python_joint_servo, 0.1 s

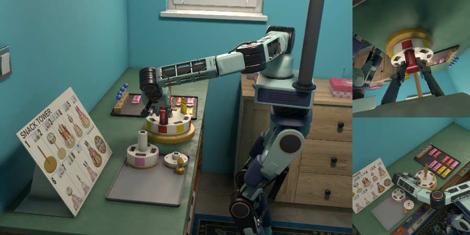R joints -82 88 -74 75 38 84 105, 451 232 895, 2 -71 -70, 100 2 0, 35. Torso joints 398. Base. Camera 26 1716 1518, 22 -90 -39, -97 -25 2
arm.servo_j([-1.429, 1.537, -1.296, 1.311, 0.672, 1.468, 1.835])
arm.gripper.move(0.035)
torso.move(0.398)
base.move(0.000, 0.000, 0.000)

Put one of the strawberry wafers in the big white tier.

arm.servo_j([-1.427, 1.545, -1.288, 1.309, 0.678, 1.458, 1.841])
arm.gripper.move(0.032)
